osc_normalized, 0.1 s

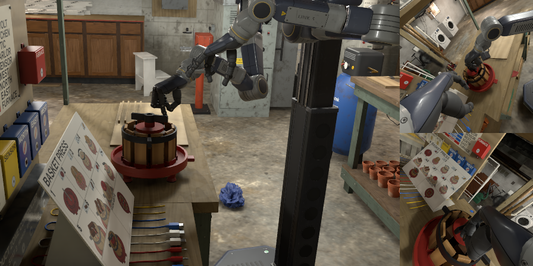R 492 121 195, 20 13 -97, 94 26 23, 0, tips 21 44 80, 19 38 120, 6 43 75, -10 40 66, -22 38 60. L 369 303 350, -1 0 -100, -70 72 1, 66, tips 15 -31 124, 21 -81 125, 4 -145 110, -15 -129 111, -32 -113 97. Base. Camera 751 1437 621, -26 -90 -34, -96 27 4

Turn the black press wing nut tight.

[0.008, 0.017, 0.003, 0.000, 0.000, 0.000, 1.00, 0.000, 0.000, 0.000, 0.000, 0.000, 0.000, 0.000, 0.000, 0.000, 0.000, 0.000, 0.000, 0.000, 0.000, 0.000, 0.000, 0.000, 0.000, 0.000, 0.000, 0.000, -0.37, 0.000, 0.000, 0.000, 0.000, 0.000, 0.000, 0.000, 0.000, 0.000, 0.000, 0.000, 0.000, 0.000, 0.000, 0.000, 0.000, 0.000, 0.000]
